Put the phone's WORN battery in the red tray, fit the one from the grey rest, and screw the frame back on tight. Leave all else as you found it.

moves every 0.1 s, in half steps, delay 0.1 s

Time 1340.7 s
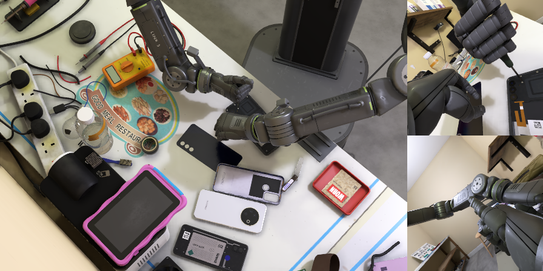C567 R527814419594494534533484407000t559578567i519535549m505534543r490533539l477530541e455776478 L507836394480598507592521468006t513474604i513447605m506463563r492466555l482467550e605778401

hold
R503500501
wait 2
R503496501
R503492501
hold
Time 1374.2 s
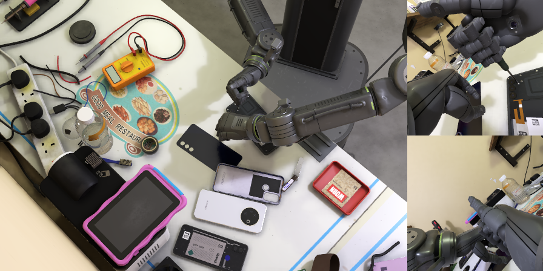C567 R517814399511495401402484490000t559578567i519535549m505534544r490533539l477530541e511817512 L508836394480598507592521468006t513474604i513447605m506463563r492466555l482467550e605778401

R485502500498548501500e558508458
R486502502498548501500e560506457
R486502502499548498500e562502457
R486502504499544498500
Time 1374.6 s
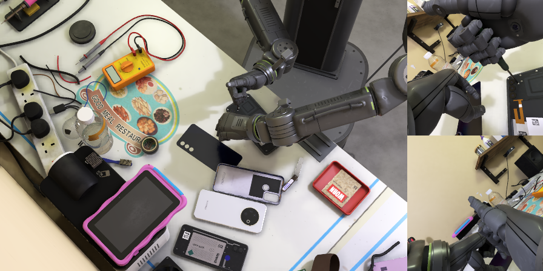C567 R514814398483495402403483518000t559578567i519535549m505534544r490533539l477530541e521819505 L508836394480598507592521468006t513474604i513447605m506463563r492466555l482467550e605778401

R488502503499536498500
R493498503498522501500
R496494502e501500482
R498488501e491500489
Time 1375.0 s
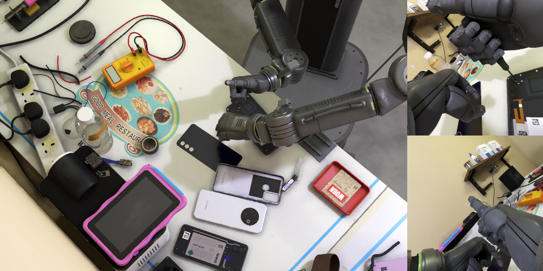C567 R511814399465495407408483536000t559578567i519535549m505534543r490533539l477530541e526818501 L508836394480598507592521468006t513474604i513447605m506463563r492466555l482467550e606778401

R498486501
hold
hold
hold
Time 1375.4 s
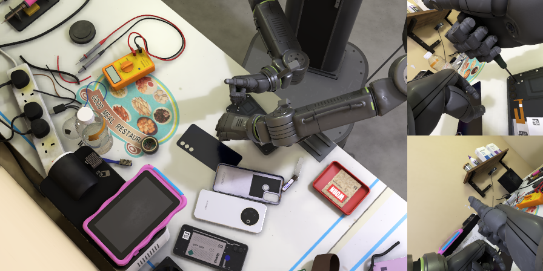C567 R511812399464495407408484537000t559578567i519535549m505534543r490533539l477530541e525818500 L508836394480598507592521468006t513474604i513447605m506463563r492466555l482467550e606778401

hold
hold
hold
R499500503
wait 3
R513498501500458500500e460502545
R529496501500416500500e411498583
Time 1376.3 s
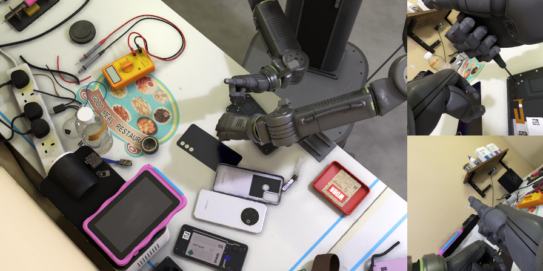C567 R511812398469495405407484532000t559578567i519535549m505534543r490533539l477530541e523818502 L508836394480598507592521468006t513474604i513447605m506463563r492466555l482467550e606778401

R541494509500384500500
R545494518499372498500
R543496525500368500500
R541498531498368501500e280408497
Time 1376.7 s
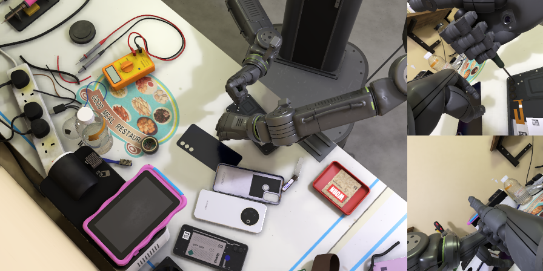C567 R521811400538494408408484464000t559578567i519535549m505534543r490533539l477530541e496814515 L508836394480598507592521468006t513474604i513447605m506463563r492466555l482467550e606778401

R534500535501368502500e275376445
R525504539503370501500e291348395
R510508544503372503500
R498508546504374505500
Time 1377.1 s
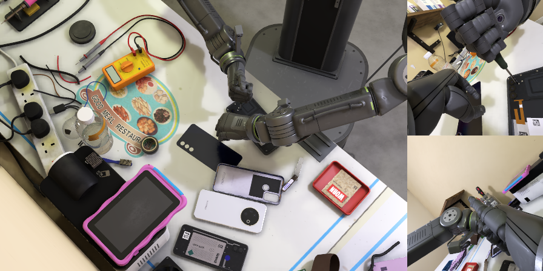C567 R528811407591491459458482411000t559578567i519535549m505534543r490533539l477530541e462792502 L508836394480598507592521468006t513474604i513447605m506463563r492466555l482467550e606778401

R490508548504372505500
R486510549505374507500
R488510538505404507500
R491508521503444507500
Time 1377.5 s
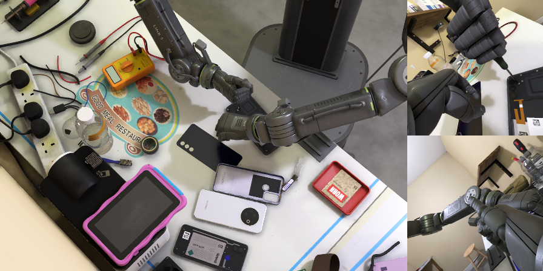C567 R527812416596493525524483404000t559578567i519535549m505534543r490533539l477530541e455777480 L508836394480598507592521468006t513474604i513447605m506463563r492466555l482467550e606778401

R498504510
R502502504 L503498503
R503502503
R503504501
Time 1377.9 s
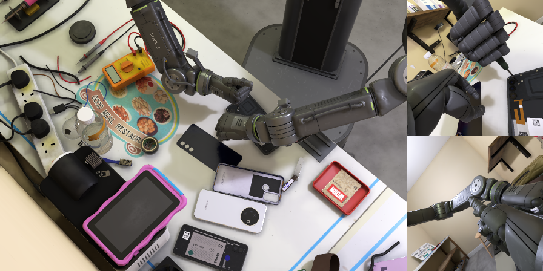C567 R526813418594495535534484407000t559578567i519535549m505534543r490533539l477530541e456776477 L508836394480598507592521468006t513474604i513447605m506463563r492466555l482467550e606778401

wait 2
R501502502
hold
R498504501
R500506500500502500500
R501506497500510500500
